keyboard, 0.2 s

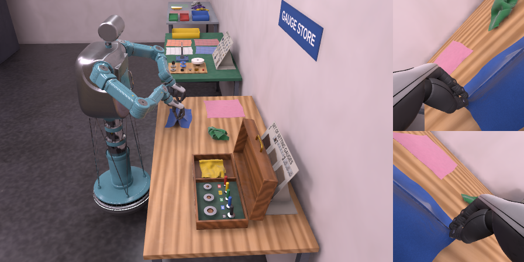R -114 1067 1853, 0 100 0, 100 0 -1, 0, tips 14 37 125, 23 49 125, 8 52 126. L -112 1067 2088, 0 100 1, -100 0 1, 0, tips 16 -37 125, 23 -48 125, 5 -45 122. Base. Camera 1143, 0 53 84, 100 0 0

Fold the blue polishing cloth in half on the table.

R> a6 r25 w1 L> a6 r24 s1
